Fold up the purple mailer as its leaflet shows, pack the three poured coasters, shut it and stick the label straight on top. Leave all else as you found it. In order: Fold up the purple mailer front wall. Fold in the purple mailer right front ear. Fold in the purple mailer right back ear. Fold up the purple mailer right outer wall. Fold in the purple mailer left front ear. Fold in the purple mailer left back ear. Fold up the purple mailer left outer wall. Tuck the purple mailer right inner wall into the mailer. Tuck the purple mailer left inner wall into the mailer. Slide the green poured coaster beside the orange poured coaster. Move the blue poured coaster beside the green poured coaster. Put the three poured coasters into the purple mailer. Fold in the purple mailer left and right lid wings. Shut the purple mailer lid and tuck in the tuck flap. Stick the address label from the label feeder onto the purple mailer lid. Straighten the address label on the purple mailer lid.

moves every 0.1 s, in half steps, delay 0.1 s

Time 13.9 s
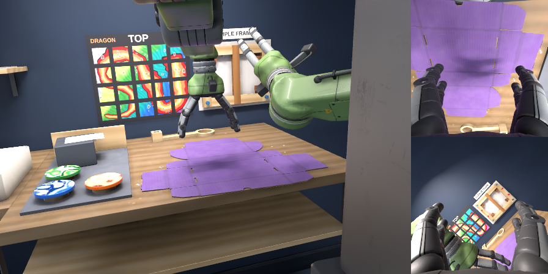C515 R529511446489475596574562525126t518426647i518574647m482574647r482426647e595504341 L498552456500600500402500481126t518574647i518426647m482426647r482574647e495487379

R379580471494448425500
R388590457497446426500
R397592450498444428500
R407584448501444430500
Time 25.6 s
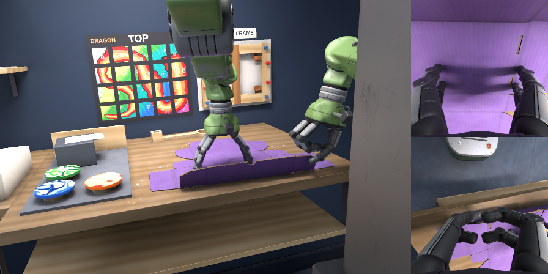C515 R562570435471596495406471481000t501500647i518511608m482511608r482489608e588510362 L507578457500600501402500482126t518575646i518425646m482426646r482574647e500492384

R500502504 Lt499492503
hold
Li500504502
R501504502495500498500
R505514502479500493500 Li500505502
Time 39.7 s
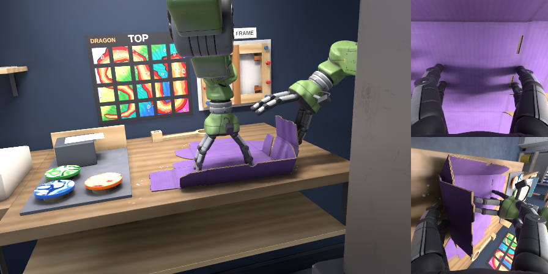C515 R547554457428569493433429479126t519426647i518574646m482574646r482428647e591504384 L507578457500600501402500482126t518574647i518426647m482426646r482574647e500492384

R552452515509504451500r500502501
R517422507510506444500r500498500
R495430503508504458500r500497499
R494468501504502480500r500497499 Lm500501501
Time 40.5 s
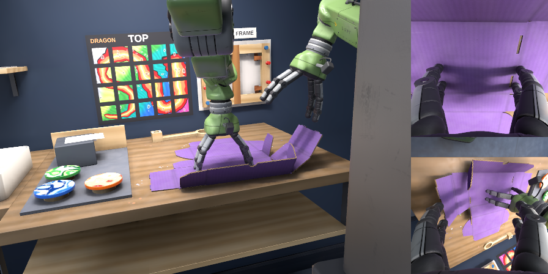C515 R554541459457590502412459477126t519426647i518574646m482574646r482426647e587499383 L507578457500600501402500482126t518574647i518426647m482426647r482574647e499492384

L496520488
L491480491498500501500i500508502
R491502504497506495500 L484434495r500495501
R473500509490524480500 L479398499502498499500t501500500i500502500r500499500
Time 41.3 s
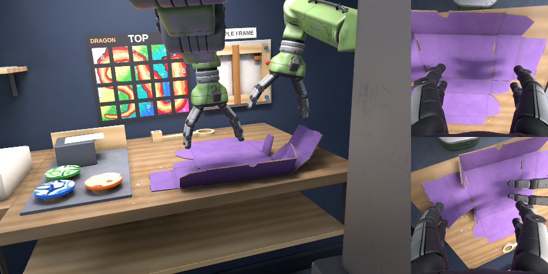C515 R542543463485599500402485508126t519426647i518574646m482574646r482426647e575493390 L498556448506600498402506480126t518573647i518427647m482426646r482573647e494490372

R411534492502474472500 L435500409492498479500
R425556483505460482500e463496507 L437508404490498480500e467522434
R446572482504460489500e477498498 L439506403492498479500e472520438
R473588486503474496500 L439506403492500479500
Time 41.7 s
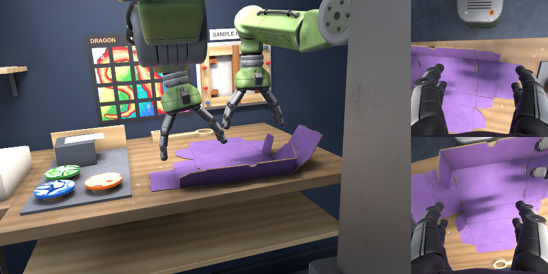C515 R527554461500600500401500485126t519426647i518574646m482574646r482426647e564490393 L485557429521597494404520478126t518574646i518426647m482426646r482574647e487495356

R490596494 L446506413491500482500
R501602497501496502500 L471504450495500489500
R504592500 L490500485
R506564499
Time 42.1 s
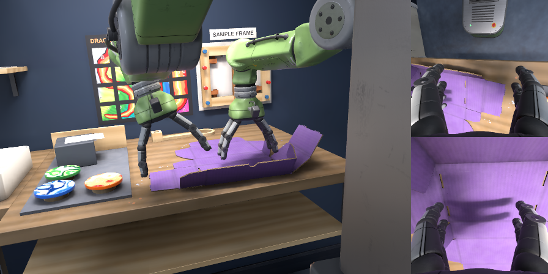C515 R525574460501600500402501480126t519426647i518574646m482574646r482426647e561493395 L479557417530595491407527477126t518574646i518426647m482426646r482574647e485495350

R506534499
R505512497
R508506494
R512506496t499500500 L501500497
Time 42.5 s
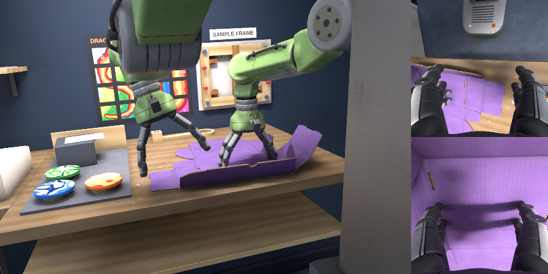C515 R525578460500600501402500480126t519426647i518575646m482575646r482426647e562493396 L478557417530595491406527477126t518574646i518426647m482426646r482574647e485495350

R517506498i500499501m500499501
R520506499i500498501m500498501
R519506497
R517512494i500497501m500496501
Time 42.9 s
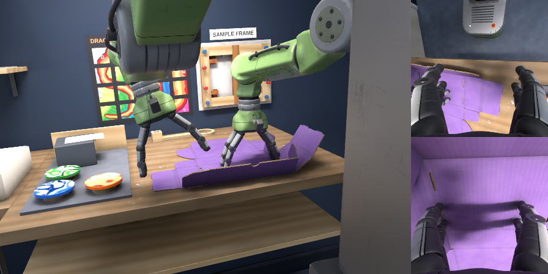C515 R527578461500600501402500480126t518426647i518576646m482576646r482426647e563494395 L478557417530595491406527477126t518574646i518426647m482426646r482574647e485495350

R515520490i500496501
R514526488t500499499
R513530487i500495502m500496502
Rm500495502
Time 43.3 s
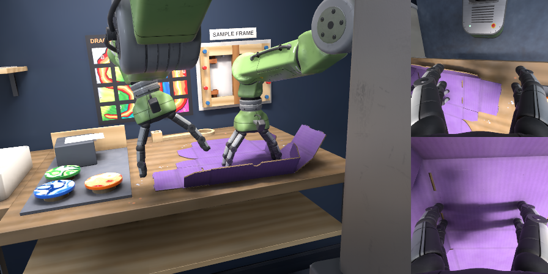C515 R528578461500600502402501480126t518426646i518576645m482576646r482426647e563494395 L478557417530595491406527477126t518574646i518426647m482426646r482574647e485495350

Rt501500500
Rt501500501i500494503
Rm500494502
R515530486i500493503r500501500
Rm500494503
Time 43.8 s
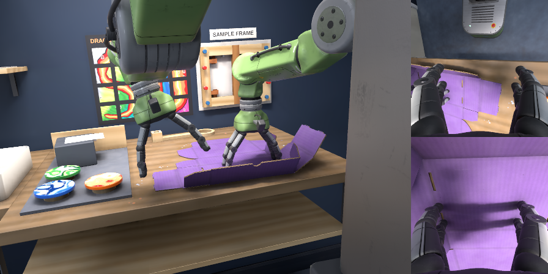C515 R528578461500600501402500480126t518425646i518576646m482575646r482426646e563494395 L478557417530595491406527477126t518574646i518426647m482426646r482574647e485495350

Ri500492503 L505500502
Rm500493503
Rt501501500
Ri500491503
hold
Rt501501501i500490504m500492503
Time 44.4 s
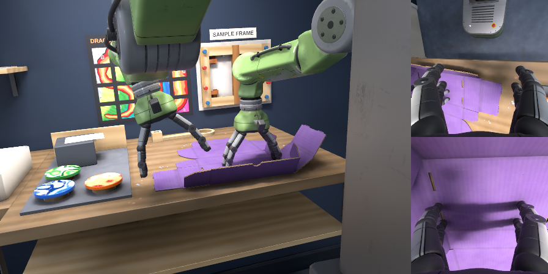C515 R528578461500600501402500480126t518425646i518576646m482575646r482426646e563494395 L479557417530595491406527477126t518574646i518426647m482426646r482574647e485495350

Rt501502501 Lt500492504i500505502m500505503r500495502
Lt500459511i500522508m500518507r500484506
Rt501502501i500489504 Lt500427506i500546510m500541510r500461510
Rm500491503 Lt500406488i500559506m500553508r500441507
Lt500421474i500543503m500549503r500452504
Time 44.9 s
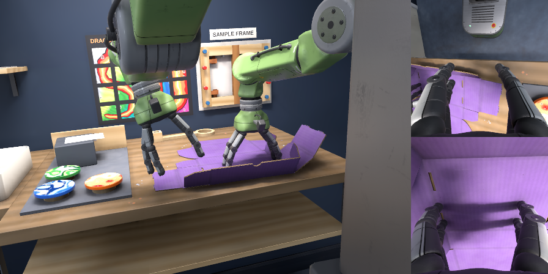C515 R528578461500600501402500480126t518425646i518576646m482575646r482426646e563494395 L479557417530595491406527477027t518506655i518463657m482458656r482542656e485495350

Ri500488504 Lt500453476i500523499m500531500r500471500
Rr500502501 Lt500477485i500514499r500490499
Rt501503502i500488504m500491503 Lt499490492i500516498m500507498r500495498
Lt496498497i500531487m500509490r500488489
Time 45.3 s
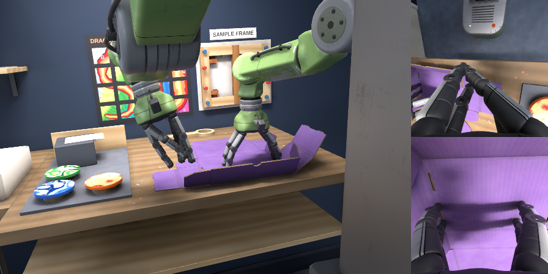C515 R528578461500600501402500480126t518425646i518575646m482575646r482425646e563494395 L478557417530595491406527477000t518477644i518467658m482489656r482513656e485495350

Ri500488504 Lt488511501i500525470m500505471r500493472
Ri500487504 Lt484517500i500517456m500499458r500500461
Rt501504501m500491503 Lt487520501i500515459m500496464r500502462
Lt494513500i500506472m500496478r500504475
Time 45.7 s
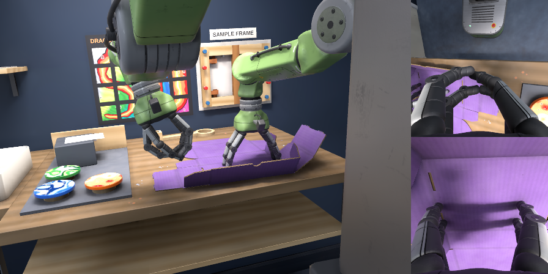C515 R528578461500600501402500480126t518425647i518575646m482574646r482425646e563494395 L478557417530595491406527477000t503494645i518490620m482493619r482507620e485495350

Lt497508500i500497490m500496490r500504490
Rr500503501 Lt498502500i500497496
Ri500486504 L503500501t499501501i500498498m500498497r500502498
Rt501505501i500486505m500490503r500503502 L501534502
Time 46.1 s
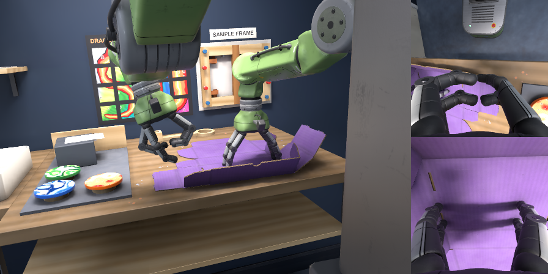C515 R528578461500600501402500480126t518425646i518575646m482575646r482426646e563494395 L479557417530595491406527477000t500501646i518488610m482489609r482511609e485495350

L502582499i500500499
Ri500485505 L529588504500498500500
L564560513t500499501i500501499
R516530488497502499500t500505502m500490504r500503501 L562514534510510502500
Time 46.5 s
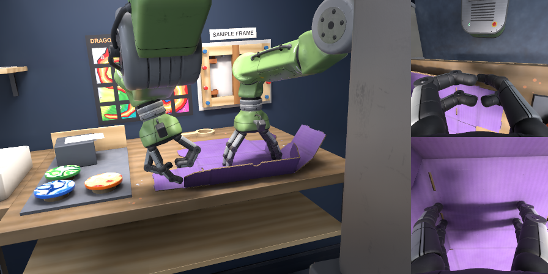C515 R528578461500600502402500479126t519425646i518575646m482574646r482426647e563494395 L484573418530595490407527476000t500501646i518488609m482489608r482511608e486501351

L527478556521526503500
Ri500484506 L514464564532538502500
Rt501505503 L526470561535548503500t500499499
L546482549533558504500
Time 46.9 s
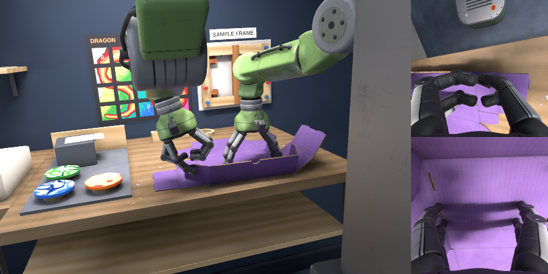C515 R528578461500600502402500480126t518426646i518575646m482574647r482426647e563494395 L490568430527596502404527507000t500502648i518489608m482489608r482511608e488501354

Ri500484505 L562492536526568503500t500497498
Ri500484505m500491503 L566506516521572503500
L562514503521572503500t500497499
L550520489520564504500
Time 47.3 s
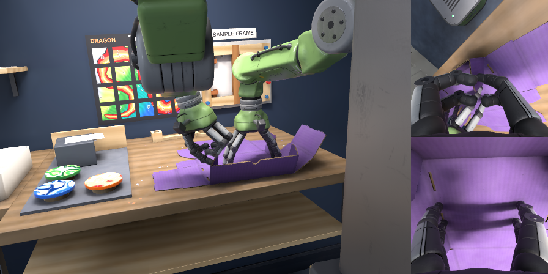C515 R528578461500600501402500480126t519426647i518575647m482573647r482426647e563494395 L502568435527596505421519558000t500500646i518489608m482489608r482511608e491503356

L538522481514552502500
Ri500483505 L512504492504514498500
Rt500506501i500483504r500503500 L483472511494470492500
Rm500492503 L457444508484444486500
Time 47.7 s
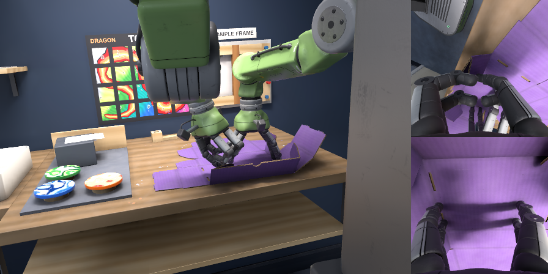C515 R528578461500600501402500480126t519426647i518575647m482574647r482426647e563494395 L505568434529596506428517567000t500499646i518489608m482489608r482511608e492504354

L442432491480438483500t500501500
L435450503486442480500
L430482534494450478500
Rm500491503 L432510560499458480500
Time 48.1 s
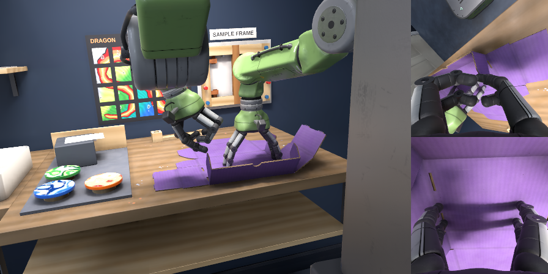C515 R528578461500600501402500480126t518426646i518574646m482574647r482427646e563494395 L491558436539591511411534530000t500500646i518489608m482489608r482511608e486500355

Rr500502501 L437526576505466484500
Rt501506503 L441536580508470485500
Rr500502502 L441538580508470485500
Ri500483506 L443536579509470487500
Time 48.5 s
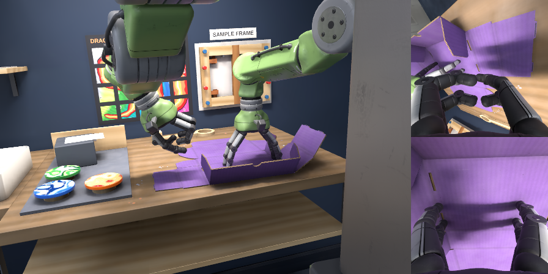C515 R528578461500600501402500480126t518426646i518574646m482574647r482426646e563494395 L477564452547585525412546511000t500500646i518489608m482489608r482511608e477498367

L443534579509470487500
L459524556507478492500
Ri500484505m500492502 L484510526
L500504504503496501500
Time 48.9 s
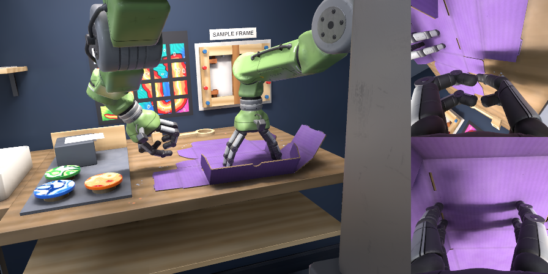C515 R528578461500600501402500480126t519426647i518574647m482573647r482426647e564494395 L468569464548580535415552500000t500500646i518489608m482489608r482511608e470495376

Rt500506502m500493502
hold
Rm500494502 L504514504
Rr500502500 L506532504
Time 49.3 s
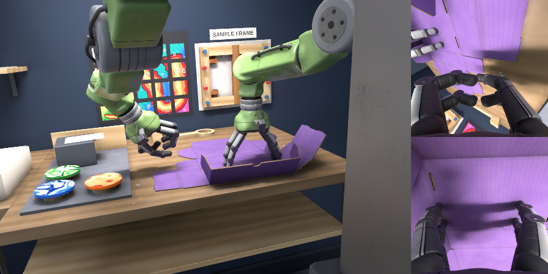C515 R528578461500600501402500480126t518426647i518574647m482572647r482426647e563494395 L469570464548580536415552499000t500500646i518489608m482489608r482511608e470495376

Rm500495502 L508542503
L508544503
L513532503
Rm500495502r500501501 L522514505
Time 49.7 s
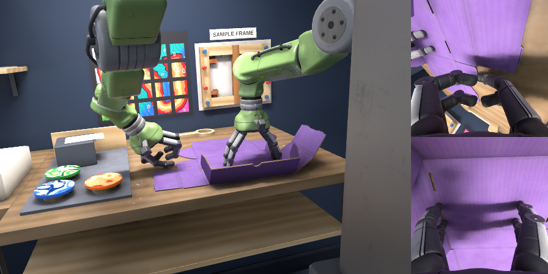C515 R528578461500600501402500480126t518426647i518574647m482573647r482427646e563494395 L470578464548580536415552499000t500500646i518489608m482489608r482511608e469495379

Rm500496502 L520500504500502500500
L512498501501502497500
L507496501501502493500
L505490502502504490500
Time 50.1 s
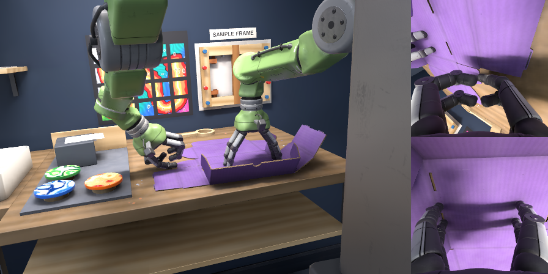C515 R528578461500600501402500480126t518426647i518574647m482573647r482426647e563494395 L472578465550578536416554501000t500503647i518489608m482489608r482511608e469495379

Rm500497501 L508480503502504486500t501496499
Ri500485504r500501500 L511472504503506483500
L520464504504506485500t501494499
Rm500498501 L530458507503504487500t501493498
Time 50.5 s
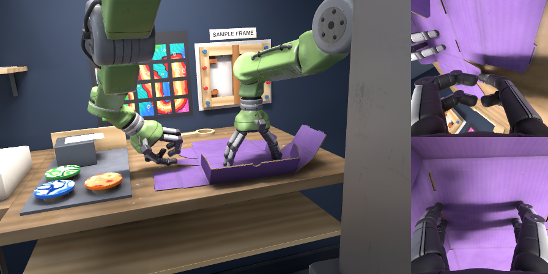C515 R528578461499600501402500480126t519426646i518573647m482572647r482426646e564494395 L473572465559572536421562505000t500505648i518489608m482489608r482511608e467492381

L513478503499500498500t501491497
Rm500499501 L481510494495496513500
Rr500502501 L470536493495494521500
L483550497496494520500t500502500
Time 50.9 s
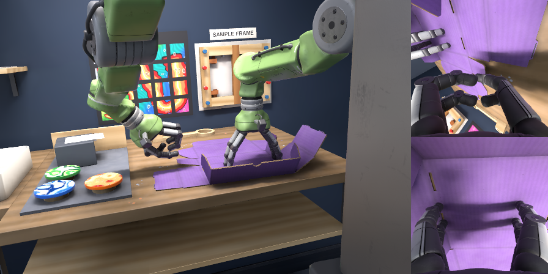C515 R528578461500600501402500481126t519426647i518574647m482573647r482426646e564494395 L471573465553577536418557502000t501496646i518489608m482489608r482511608e468494379

Ri500486505 L512542501499496512500t499503501
Rm500499500 L535520507t499504501
L532500506500502496500
L518484505502504490500
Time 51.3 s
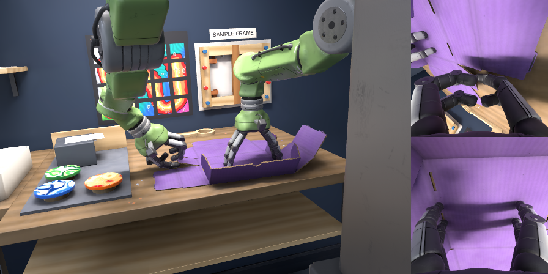C515 R529578461500600501402500480126t519426647i518574647m482573647r482426647e564494395 L475578465550579536416554501000t500500647i518489608m482489608r482511608e471495379

Ri500486504 L511470504503504487500
L520460504502504486500
Rr500501500 L533456508501504488500t500499500
L546460511501502493500
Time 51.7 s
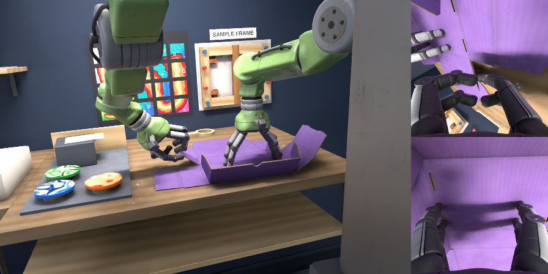C515 R528578461500600501402500480126t519426647i518573647m482573647r482426647e564494395 L479570466558573536421561504000t500501647i518489608m482489608r482511608e471494379

Ri500487504 L558472514500500500500
Rm500500501r500501501 L565486519499498507500t500498499
Rm500501500 L565504519499496512500
L561520519497496513500t500498499
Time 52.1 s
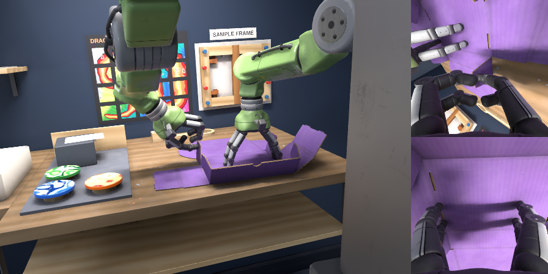C515 R528578461500600501402500480126t519426647i518573647m482574647r482426647e563494395 L491567470555576536418558503000t500500647i518489608m482489608r482511608e478496377

Rt499505502 L553536516497496513500
R511532486 L542544513497496513500
Ri500487504 L517516503497496513500
L485470496499496512500t501500500
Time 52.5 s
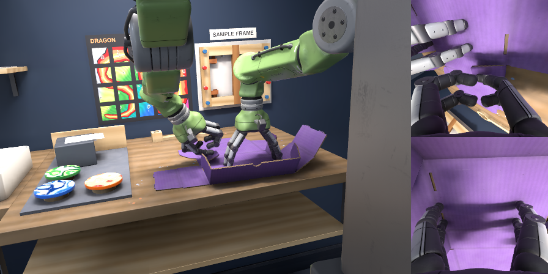C515 R528578461500600501402500481126t518426647i518574647m482574647r482426647e563494395 L499573472547581536413550499000t500499646i518489608m482489608r482511608e483496379

Rm500500499 L451442482495488512500
Ri500488504 L427440465487478511500
Rt500504501 L422460454476458505500t500501501
L431484451468438498500
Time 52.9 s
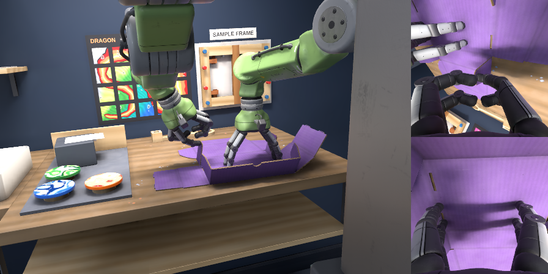C515 R528578461500600501402500481126t518426647i518573647m482574646r482426647e563494395 L485562465535587535412543480000t501499646i518489608m482489608r482511608e482497370

Rr500501500 L441502453462426494500
Rt500504502m500501500 L448510454461422493500
L448514454460422491500
L450514453462422490500
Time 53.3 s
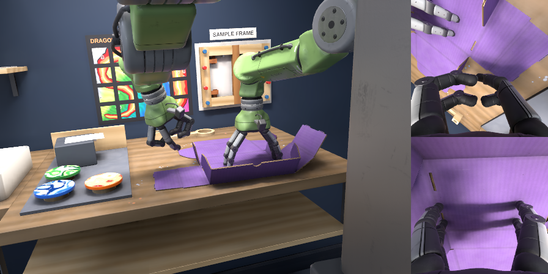C515 R528578461500600501402500481126t518426647i518574647m482574646r482426646e563494396 L473564455523594526442535426000t500500647i518489608m482489608r482511608e481495366

L450512453462422492500
L450512453461422493500
Rm500500501 L449512456460422491500
Ri500489504 L450512458462422490500
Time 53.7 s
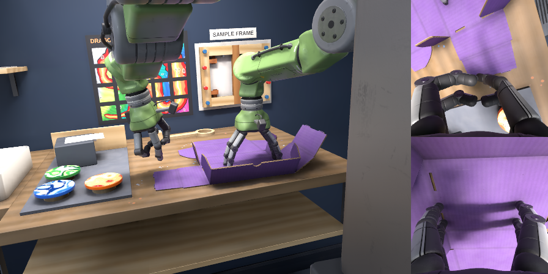C515 R528578461500600501402500481126t518426647i518574647m482574646r482426646e563494396 L462566444519598511495512401000t500500647i518489608m482489608r482511608e478491367

L464508468472444494500
Rt500503501 L487504487488476499500
hold
hold
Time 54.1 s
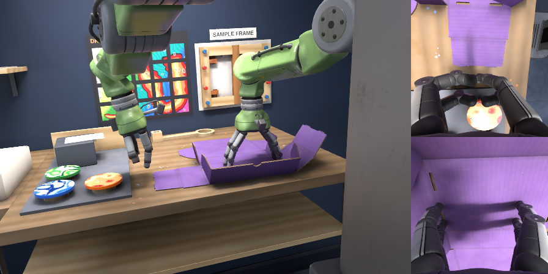C515 R528578461500600501402500481126t518426647i518573647m482574647r482426646e564494395 L457568440520598504520500402000t500500647i518489608m482489608r482511608e475489369

hold
Rm500500499
L501500502
Ri500490504
L501500502
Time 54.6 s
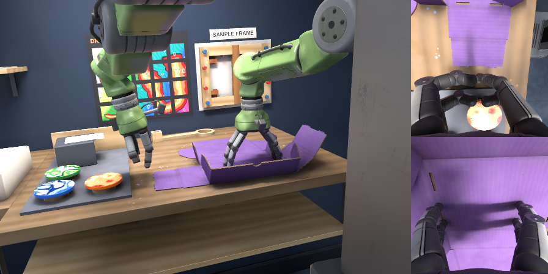C515 R528578461500600501402500481126t518426647i518573647m482574646r482426646e563494395 L457568440520598504520500402000t500500647i518489608m482489608r482511608e475489369

hold
hold
L502522504
Ri500490503m500500501 L502542504
L504550503500502500500
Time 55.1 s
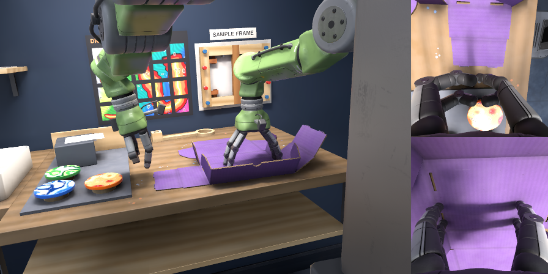C515 R529578461500600501402500481126t518426647i518574647m482574646r482426646e563494396 L457571440520598504520500402000t500500647i518489608m482489608r482511608e474490370

L504546504
L516528505
Ri500491503 L525508506500500500500
L521498501499500498500
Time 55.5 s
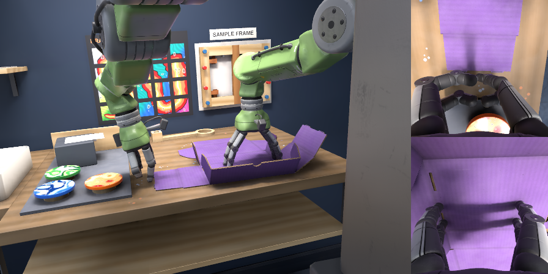C515 R528578461500600501402500481126t518426647i518573647m482574647r482426646e564494395 L459578441520598504519500402000t500499647i518489608m482489608r482511608e475491372

Rt500504502r500501501 L509492500500500496500t500501500
L505488502503500492500t501502501
L505484502503500487500
L504480500505500478500t501502501
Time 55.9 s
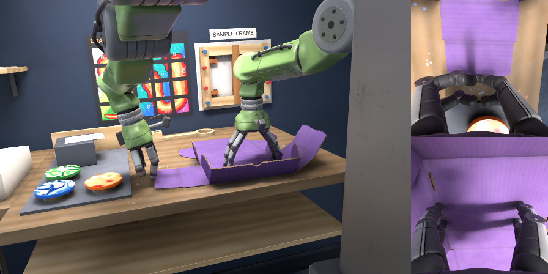C515 R528578461500600501402500480126t518426647i518573647m482574647r482425647e564494395 L460576441524597505519500402000t500499646i518489608m482489608r482511608e474490371

L507476501505500469500
Ri500492503e502508495 L513474503507500459500t501503501e463496511
Rm500500499 L520472504509500451500e461498511
Re502510495 L527474505518502451500t501503502e467508501
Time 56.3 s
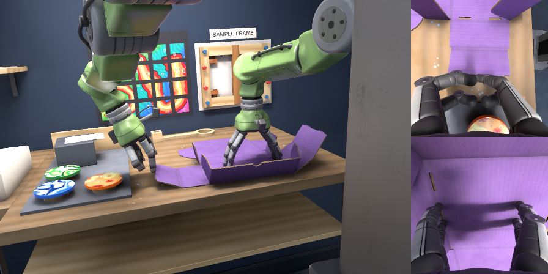C515 R528578461500600501402500480126t518426647i518573647m482574647r482426647e564494395 L461570441546588509519500402000t500499646i518489608m482489608r482511608e467489373

Rt500504501e502506495 L536478505524502455500t501503502e479522488
Ri500493502 L542486504524502463500
L543490506520506477500
L534472506520520499500t501503502
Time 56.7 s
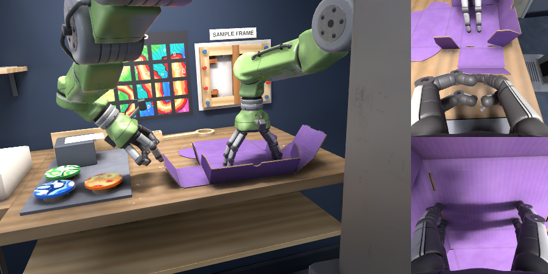C515 R528578461500600501402500481126t518426646i518573647m482574646r482426647e563494396 L467565442569569521519511402000t500499646i518489608m482489608r482511608e464492370

L524450504523536520500
Rr500502500 L513450503537550529500t500501501
Rm500499501 L504468500547562528500t499498499
Rm500498501r500501500 L501482497553570525500
